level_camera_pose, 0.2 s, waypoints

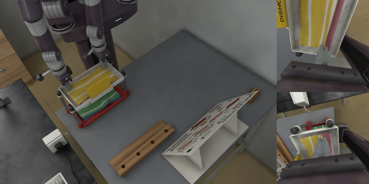R -414 912 732, 0 100 -1, -64 0 77, 3. L -245 915 870, 0 100 0, -65 0 76, 3. Base. Camera 1122, -6 80 60, 100 8 0
R397728433500600499436500577003 L439729468500600500435500576003 B500500500

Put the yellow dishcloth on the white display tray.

R395730435500600499436501577001 L437731469500600500435500576000
